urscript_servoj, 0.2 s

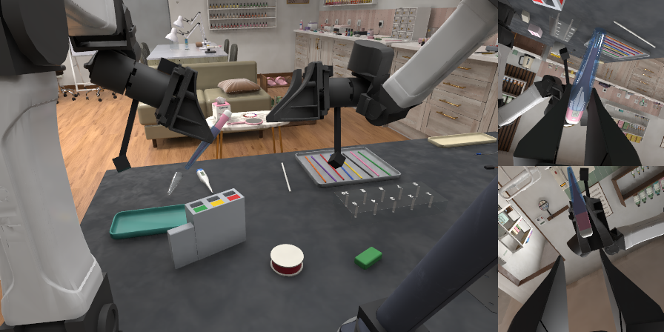R joints 19 10 132 -64 20 29, 367 -20 189, 2 100 7, -95 -1 32, 39. L joints 10 6 98 62 29 -64, 358 114 173, -4 -88 -47, 99 4 -17, 22. Camera -164 184 367, 87 -24 -43, -28 -96 -3
servoj([0.3251, 0.1823, 2.3125, -1.1192, 0.3471, 0.5137]) # right
rq_move(122) # right
servoj([0.1782, 0.1082, 1.7188, 1.0797, 0.5032, -1.1143]) # left
rq_move(182) # left

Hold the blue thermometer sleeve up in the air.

servoj([0.3775, 0.1912, 2.2821, -1.0906, 0.3796, 0.4827]) # right
servoj([0.1877, 0.1193, 1.7043, 1.1250, 0.4792, -1.1856]) # left
rq_move(193) # left
